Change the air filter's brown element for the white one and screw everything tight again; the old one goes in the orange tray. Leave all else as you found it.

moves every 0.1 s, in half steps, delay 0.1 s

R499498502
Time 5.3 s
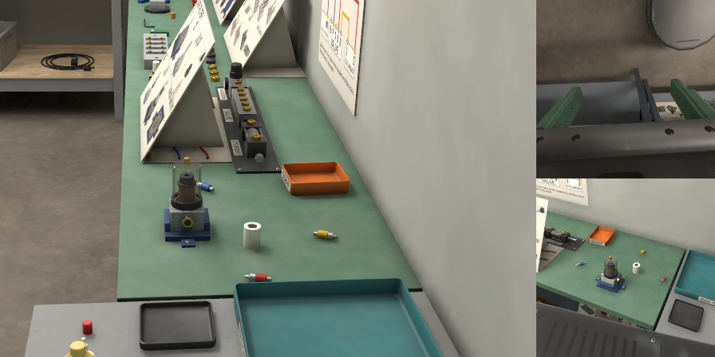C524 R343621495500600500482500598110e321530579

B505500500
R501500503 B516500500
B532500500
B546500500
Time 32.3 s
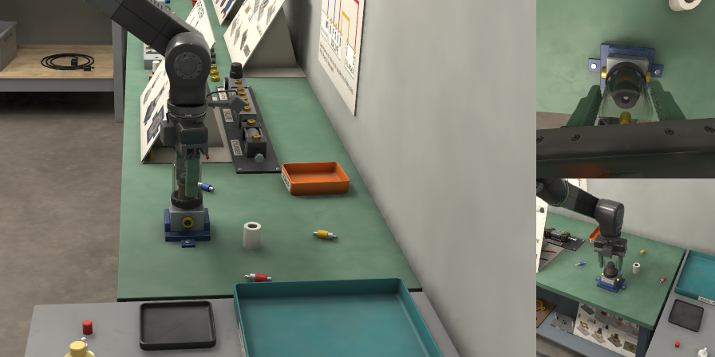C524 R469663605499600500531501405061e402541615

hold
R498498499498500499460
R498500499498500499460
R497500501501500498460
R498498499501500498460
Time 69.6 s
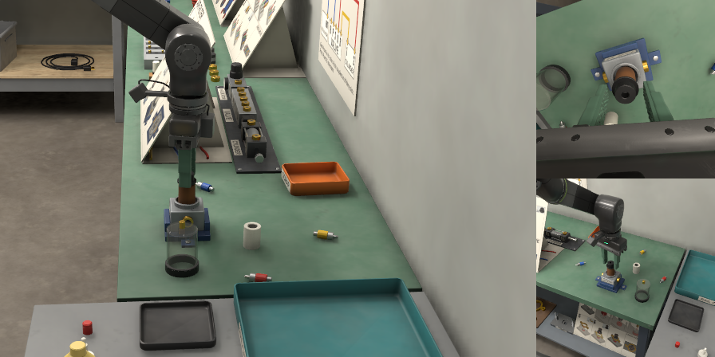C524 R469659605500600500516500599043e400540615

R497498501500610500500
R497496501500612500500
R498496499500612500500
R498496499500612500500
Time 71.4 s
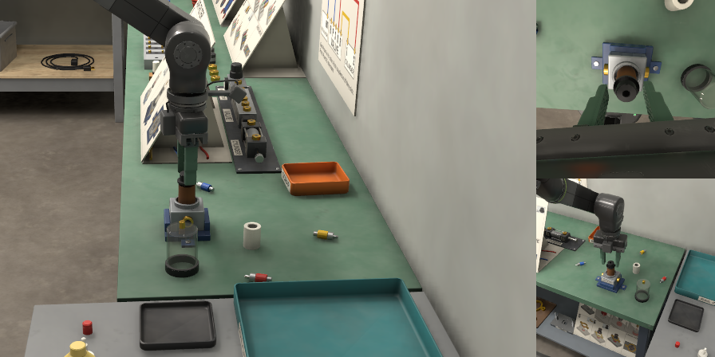C524 R469658605500600500530501405043e399539615

hold
R498498499500500500460
R497500501500500500476
R497500501501492498500
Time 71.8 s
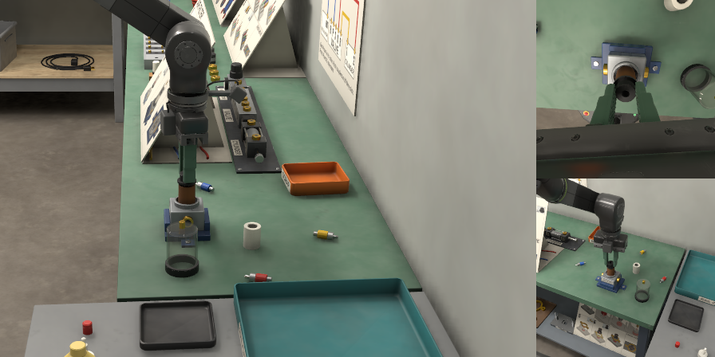C524 R469658605499600500530501405023e399539615

R497498501501456498500
R497498501500416500500
R497498501500396500500
R497498501500394500500
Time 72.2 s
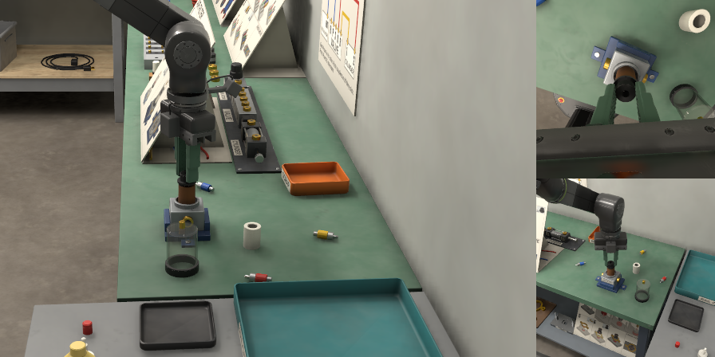C524 R469658605500600500566500425023e399539615

R497498501500394500500
R497498501500394500500
R497498501500394500500
R497498501500392500500
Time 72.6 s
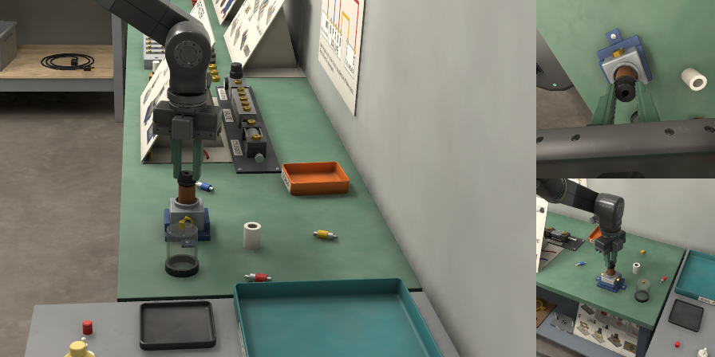C524 R469658605499600500600501495023e399539615

R498498499500392500500
R498498499500394500500
R498498499501394498500
R497498501501394498500
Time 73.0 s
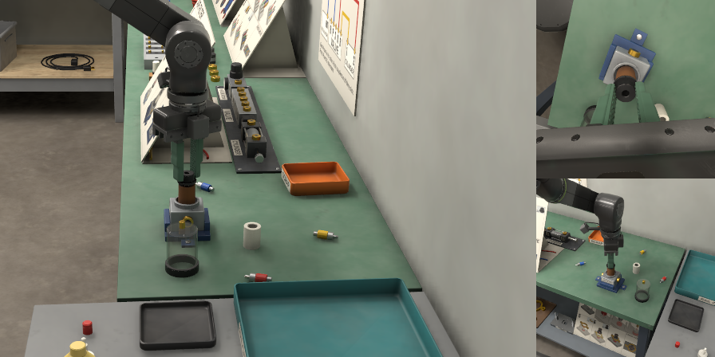C524 R469658605499600500574501568023e399539615

R497498501500394500500
R497498501500394500500
R497498501500392500500
R497498501500392500500
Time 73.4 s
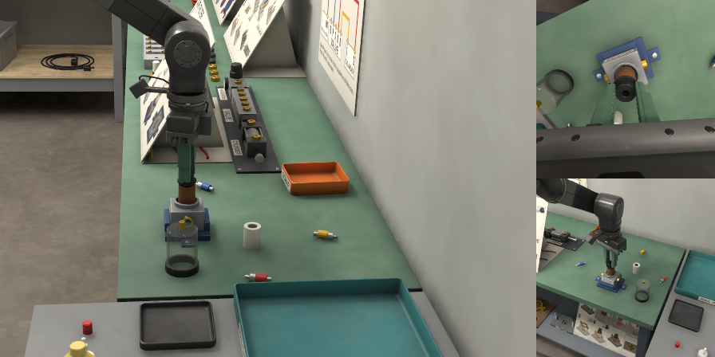C524 R469658605500600500504500600023e399539615

R497498501500394500500
R499498502500394500500
R499498502500394500500
R499498502500394500500
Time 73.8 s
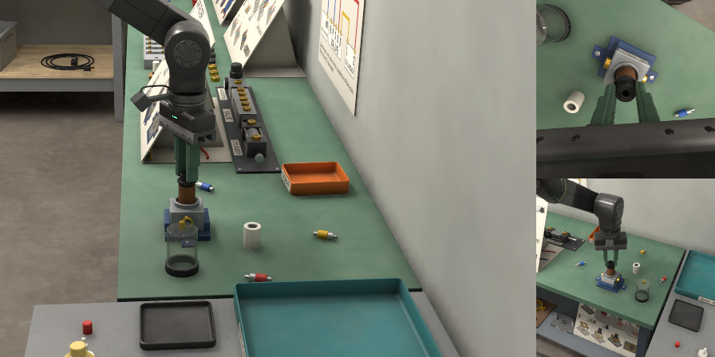C524 R469658605500600500431500572023e399539615

R497498501500392500500
R497498501500392500500
R497498501500394500500
R497498501500394500500
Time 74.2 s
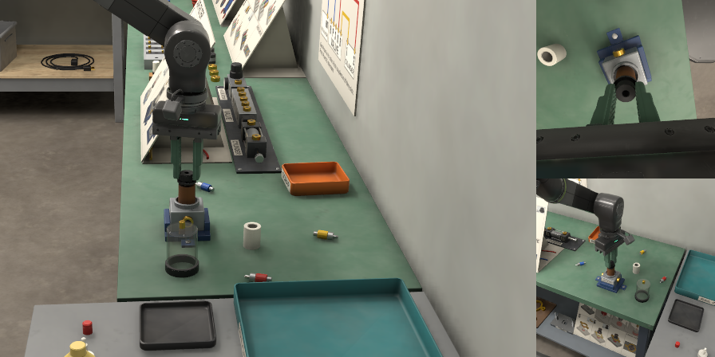C524 R469658605500600500400500492023e399539615

R497498501500394500500
R497498501500394500500
R497498501500394500500
R497498501500398500500
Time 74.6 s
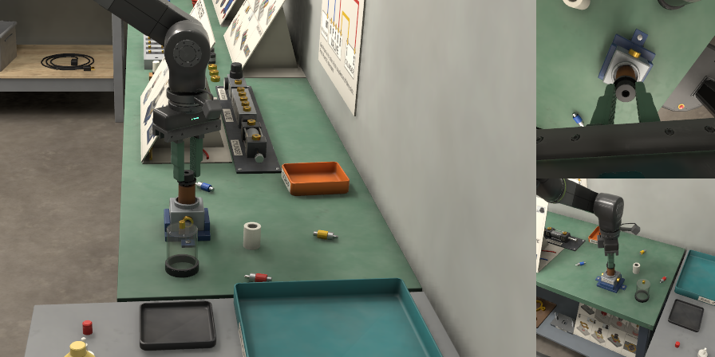C524 R469658605500600500429500430023e399539615

R497496501500422500500
R497494501502448501500
R497492501502464501500
R497492501500472500500
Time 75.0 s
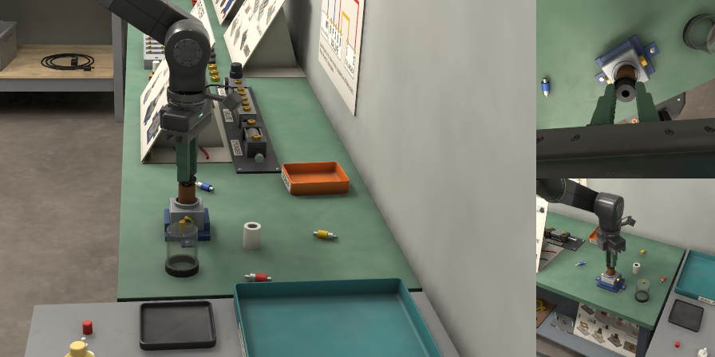C524 R469657605500600500473500404023e398539615

hold
R498498499500496500500
hold
hold
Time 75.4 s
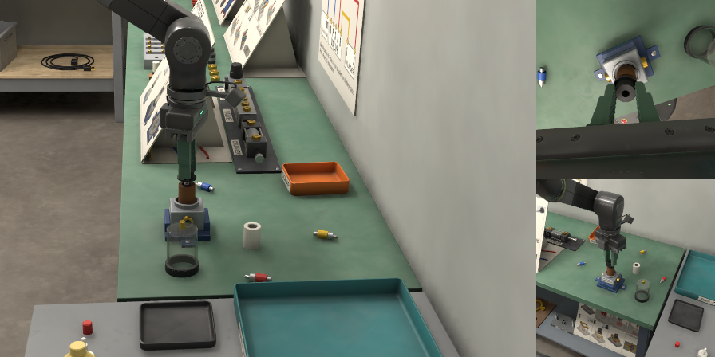C524 R469656605500600500483500401023e398539615

R505478504
R518460509500502500500
R543466521500516500500
R566486530500530500500
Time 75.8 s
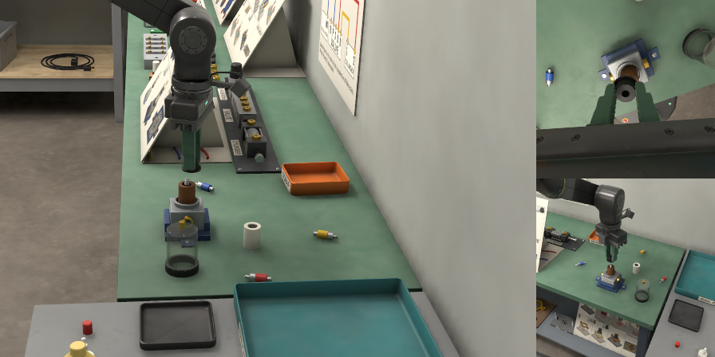C524 R474651607500600500478500402023e398539615

R580510537500538500500
R582530538501540498500
R571556532501540498500
R556574526501538498500
